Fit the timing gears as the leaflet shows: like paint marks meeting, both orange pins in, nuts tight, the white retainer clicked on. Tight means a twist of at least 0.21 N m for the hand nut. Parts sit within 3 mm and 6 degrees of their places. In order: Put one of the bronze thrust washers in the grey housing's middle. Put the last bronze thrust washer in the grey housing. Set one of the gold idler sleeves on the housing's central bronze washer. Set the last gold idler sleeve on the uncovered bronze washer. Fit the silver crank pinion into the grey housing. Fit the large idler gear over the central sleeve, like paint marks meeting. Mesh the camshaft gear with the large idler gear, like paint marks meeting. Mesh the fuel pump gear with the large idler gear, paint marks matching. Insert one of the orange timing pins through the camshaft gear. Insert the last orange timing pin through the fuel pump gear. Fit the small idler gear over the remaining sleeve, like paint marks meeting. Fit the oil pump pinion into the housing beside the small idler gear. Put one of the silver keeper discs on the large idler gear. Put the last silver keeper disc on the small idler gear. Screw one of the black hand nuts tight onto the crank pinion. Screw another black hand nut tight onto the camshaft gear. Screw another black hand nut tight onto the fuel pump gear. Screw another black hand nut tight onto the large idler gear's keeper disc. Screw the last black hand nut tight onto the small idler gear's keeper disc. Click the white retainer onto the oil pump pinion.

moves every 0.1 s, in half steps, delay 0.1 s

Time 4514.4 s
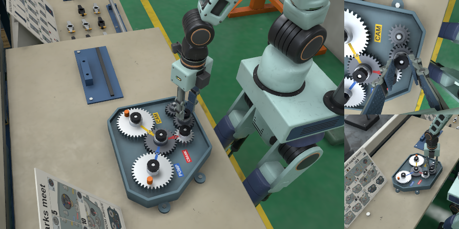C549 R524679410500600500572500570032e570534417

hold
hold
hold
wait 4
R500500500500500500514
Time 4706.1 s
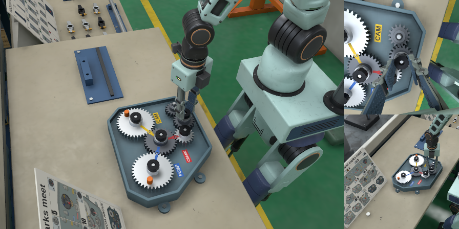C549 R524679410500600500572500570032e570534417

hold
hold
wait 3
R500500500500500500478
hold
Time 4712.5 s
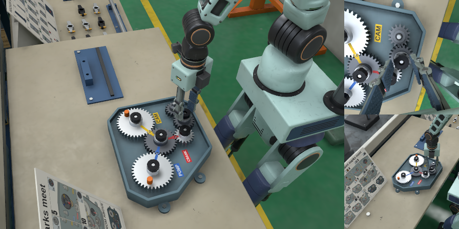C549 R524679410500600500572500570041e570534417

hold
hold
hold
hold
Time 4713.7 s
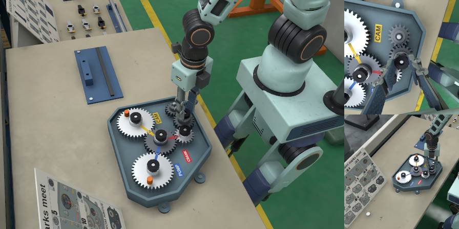C549 R524679410500600500572500570033e570534417

hold
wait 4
R500500500500500500478
hold
hold
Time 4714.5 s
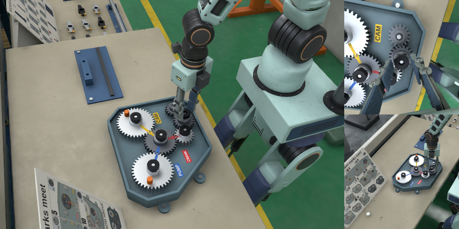C549 R524679410500600500572500570039e570534417

hold
hold
hold
hold
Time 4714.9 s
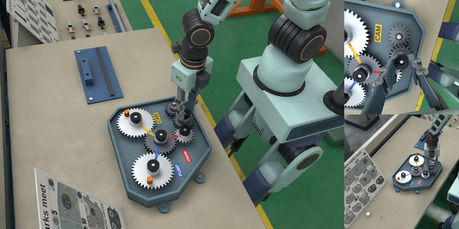C549 R524679410500600500572500570031e570534417

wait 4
R500500500500500500515
R500500500500500500509
hold
hold
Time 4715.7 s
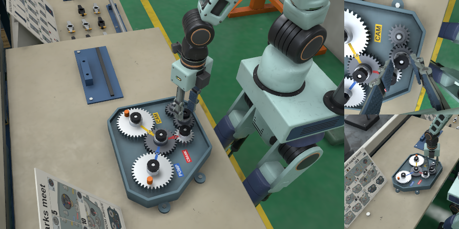C549 R524679410500600500572500570040e570534417

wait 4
R500500500500500500478
hold
hold
hold
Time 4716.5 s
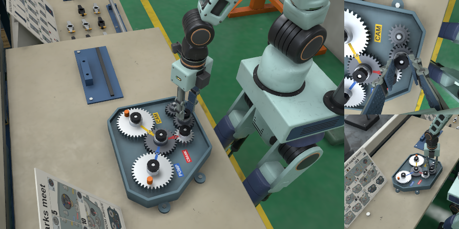C549 R524679410500600500572500570032e570534417

hold
hold
hold
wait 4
R500500500500500500515
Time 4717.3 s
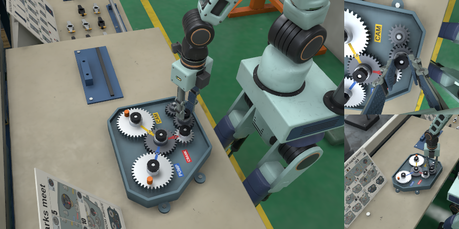C549 R524679410500600500572500570031e570534417

R500500500500500500509
hold
hold
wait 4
R500500500500500500478
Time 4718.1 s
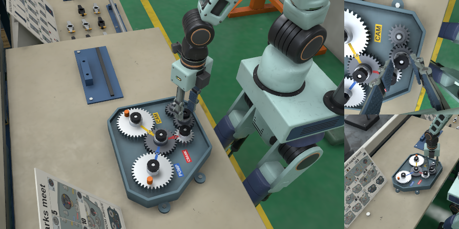C549 R524679410500600500572500570041e570534417

hold
hold
hold
hold
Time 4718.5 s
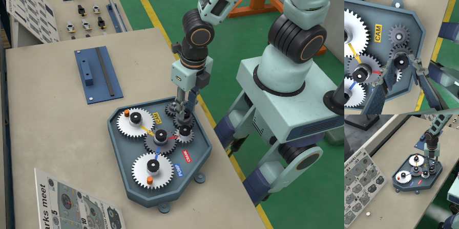C549 R524679410500600500572500570032e570534417

hold
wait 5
R500500500500500500514
R500500500500500500509
hold
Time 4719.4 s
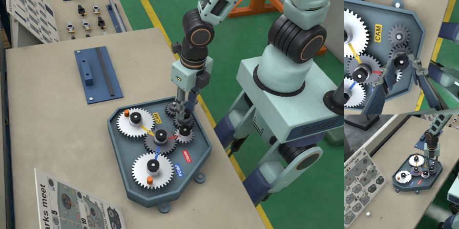C549 R524679410500600500572500570032e570534417

hold
hold
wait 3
R500500500500500500478
hold
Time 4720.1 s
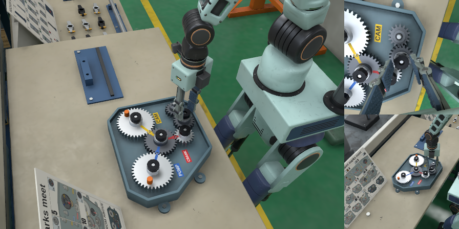C549 R524679410500600500572500570040e570534417

hold
hold
hold
hold
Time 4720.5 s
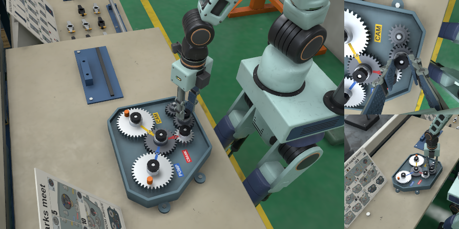C549 R524679410500600500572500570032e570534417

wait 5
R500500500500500500514
R500500500500500500509
hold
hold
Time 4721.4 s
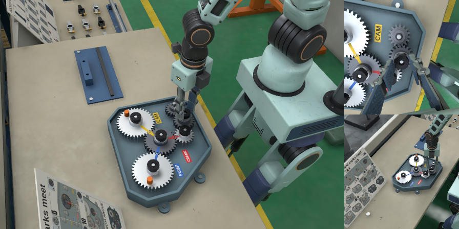C549 R524679410500600500572500570040e570534417

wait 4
R500500500500500500478
hold
hold
hold
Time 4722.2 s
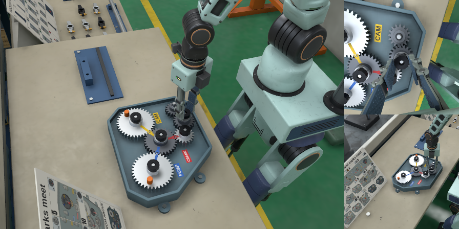C549 R524679410500600500572500570032e570534417

hold
hold
hold
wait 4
R500500500500500500515
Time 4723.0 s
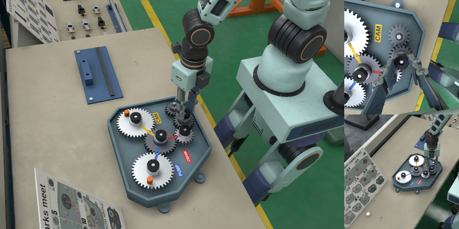C549 R524679410500600500572500570031e570534417

R500500500500500500509
hold
hold
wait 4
R500500500500500500478
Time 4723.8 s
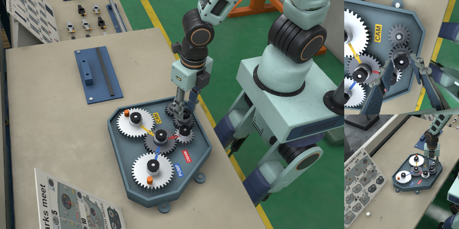C549 R524679410500600500572500570041e570534417

hold
hold
hold
hold
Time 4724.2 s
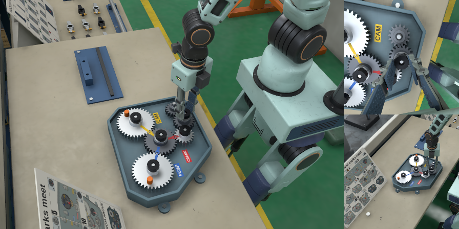C549 R524679410500600500572500570032e570534417

hold
hold
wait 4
R500500500500500500514
R500500500500500500509
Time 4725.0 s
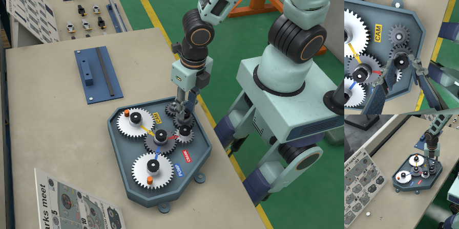C549 R524679410500600500572500570031e570534417

hold
hold
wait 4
R500500500500500500478
hold
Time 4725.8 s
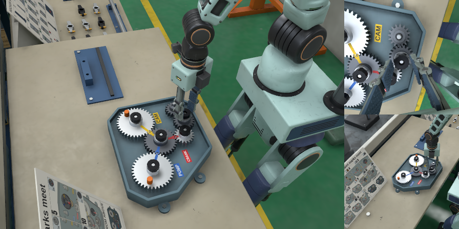C549 R524679410500600500572500570041e570534417

hold
hold
hold
hold
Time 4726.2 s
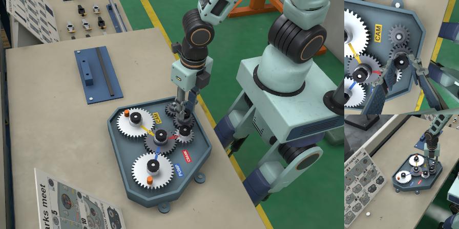C549 R524679410500600500572500570032e570534417

hold
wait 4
R500500500500500500514
R500500500500500500509
hold
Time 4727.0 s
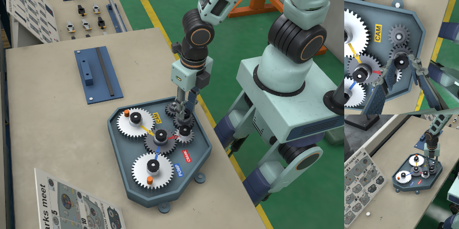C549 R524679410500600500572500570032e570534417

hold
hold
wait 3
R500500500500500500478
hold
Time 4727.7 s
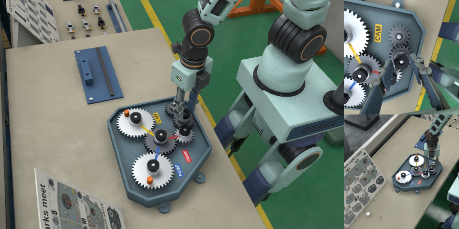C549 R524679410500600500572500570040e570534417

hold
hold
hold
hold
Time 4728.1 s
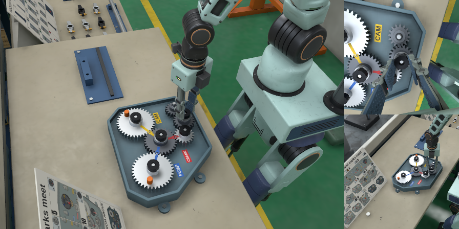C549 R524679410500600500572500570031e570534417

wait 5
R500500500500500500515
R500500500500500500509
hold
hold
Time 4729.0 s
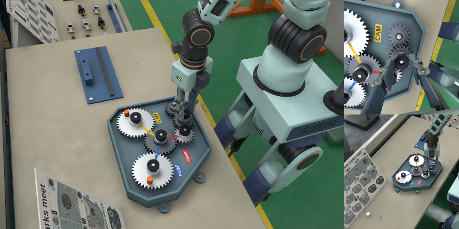C549 R524679410500600500572500570040e570534417

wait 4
R500500500500500500478
hold
hold
hold
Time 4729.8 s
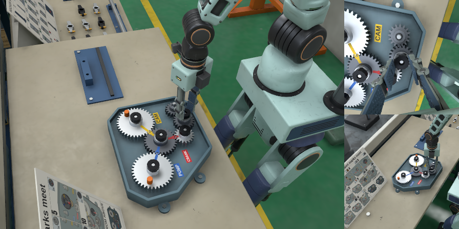C549 R524679410500600500572500570032e570534417

hold
hold
hold
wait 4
R500500500500500500515
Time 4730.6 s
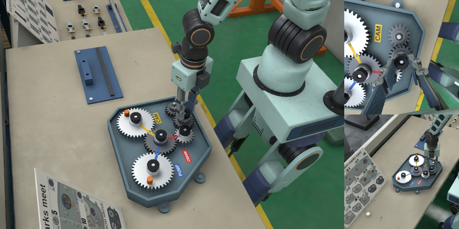C549 R524679410500600500572500570031e570534417

R500500500500500500509
hold
hold
hold
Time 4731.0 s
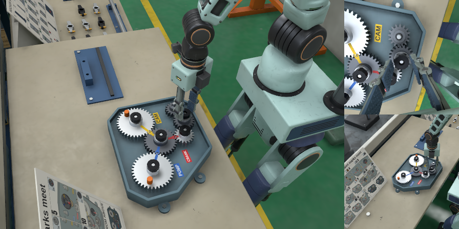C549 R524679410500600500572500570040e570534417

hold
hold
hold
R500500500500500500478
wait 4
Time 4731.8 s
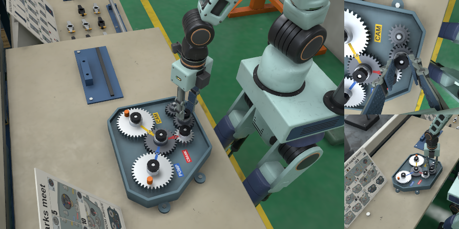C549 R524679410500600500572500570032e570534417

hold
hold
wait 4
R500500500500500500515
R500500500500500500509
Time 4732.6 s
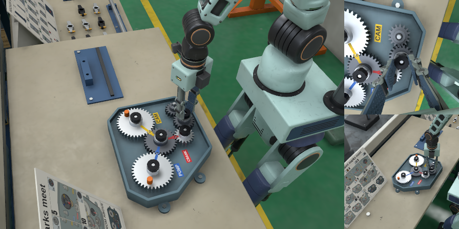C549 R524679410500600500572500570031e570534417

hold
hold
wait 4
R500500500500500500478
hold
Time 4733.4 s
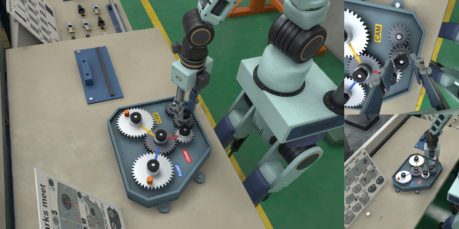C549 R524679410500600500572500570041e570534417

hold
hold
hold
hold
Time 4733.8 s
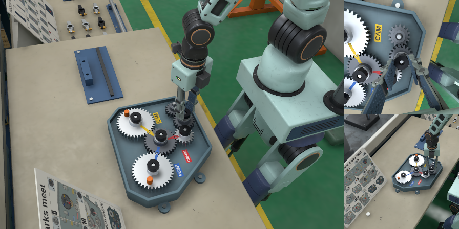C549 R524679410500600500572500570032e570534417

hold
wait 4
R500500500500500500515
R500500500500500500509
hold
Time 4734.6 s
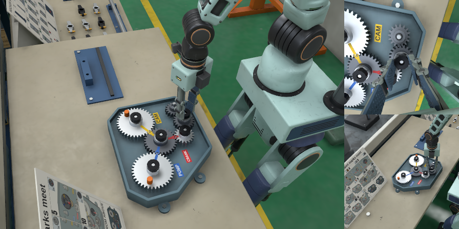C549 R524679410500600500572500570035e570534417

hold
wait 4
R500500500500500500478
hold
hold
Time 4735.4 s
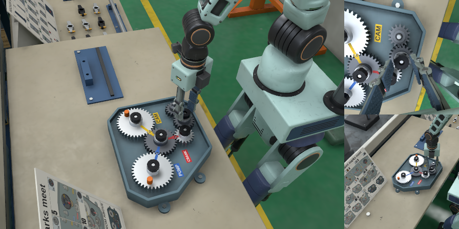C549 R524679410500600500572500570040e570534417

hold
hold
hold
hold
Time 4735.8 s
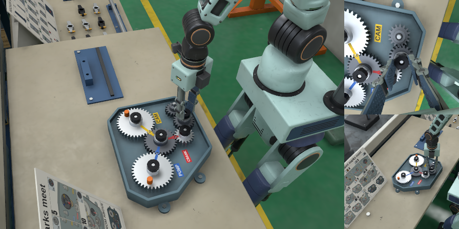C549 R524679410500600500572500570032e570534417

hold
hold
hold
hold
R500500500500500500515
R500500500500500500509
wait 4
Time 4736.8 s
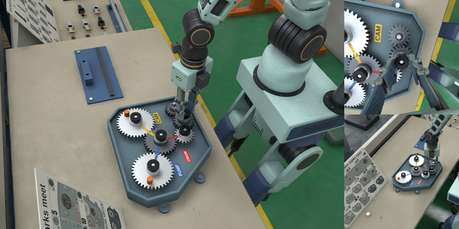C549 R524679410500600500572500570038e570534417

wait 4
R500500500500500500478
hold
hold
hold
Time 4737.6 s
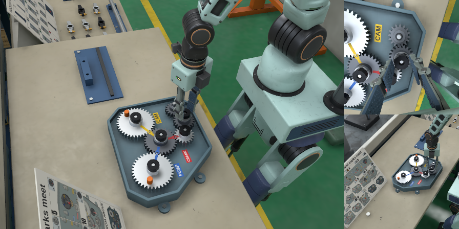C549 R524679410500600500572500570033e570534417

hold
hold
hold
hold
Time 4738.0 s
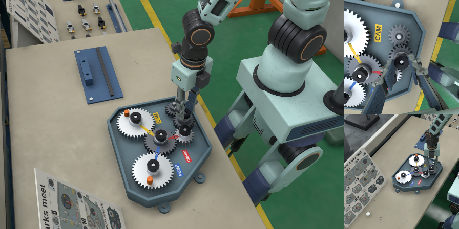C549 R524679410500600500572500570031e570534417

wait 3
R500500500500500500514
R500500500500500500509
hold
hold
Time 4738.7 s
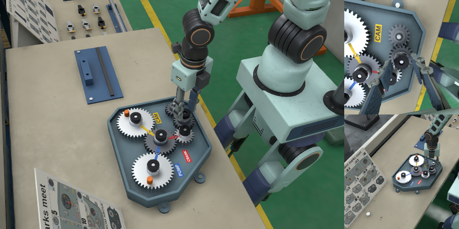C549 R524679410500600500572500570043e570534417

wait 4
R500500500500500500478
hold
hold
hold
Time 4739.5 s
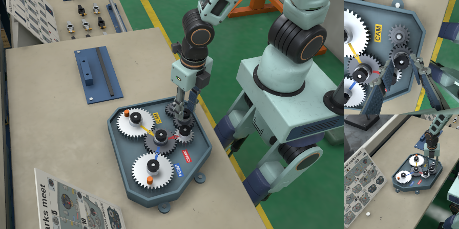C549 R524679410500600500572500570035e570534417

hold
hold
hold
hold
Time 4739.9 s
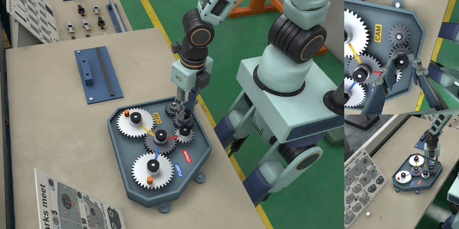C549 R524679410500600500572500570031e570534417

hold
hold
hold
R500500500500500500515
R500500500500500500509
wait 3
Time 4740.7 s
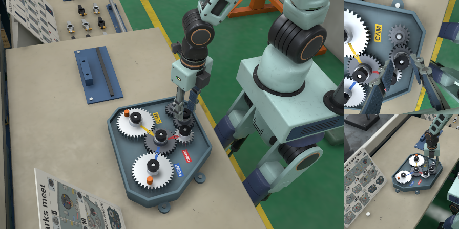C549 R524679410500600500572500570040e570534417

hold
hold
hold
R500500500500500500478
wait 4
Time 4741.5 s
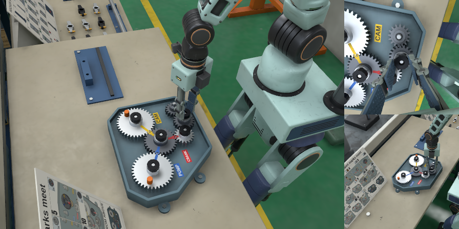C549 R524679410500600500572500570032e570534417

hold
hold
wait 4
R500500500500500500515
R500500500500500500509
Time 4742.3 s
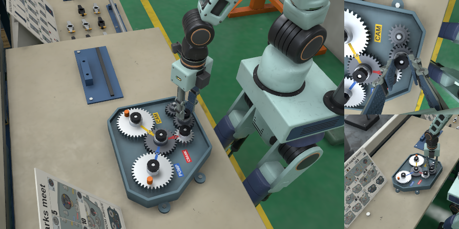C549 R524679410500600500572500570031e570534417

hold
hold
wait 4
R500500500500500500478
hold
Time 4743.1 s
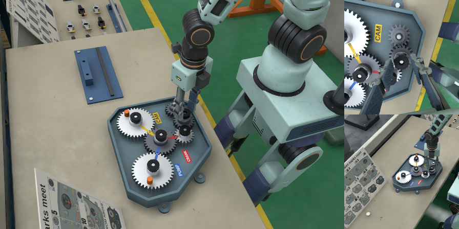C549 R524679410500600500572500570041e570534417

hold
hold
hold
hold
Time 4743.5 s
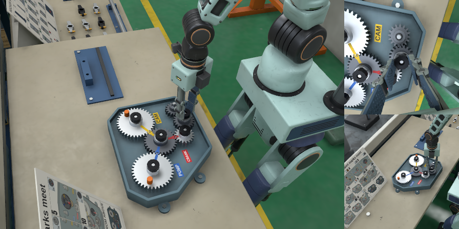C549 R524679410500600500572500570032e570534417

hold
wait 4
R500500500500500500515
R500500500500500500509
hold
